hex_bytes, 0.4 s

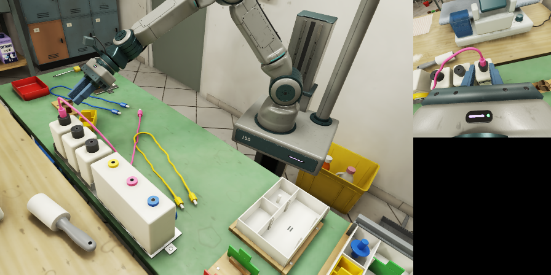R -348 459 727, -62 57 -54, -63 5 77, 32. Camera 1502, 6 62 78, 100 -9 0

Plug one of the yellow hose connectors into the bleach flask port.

75864561674064FB06B57
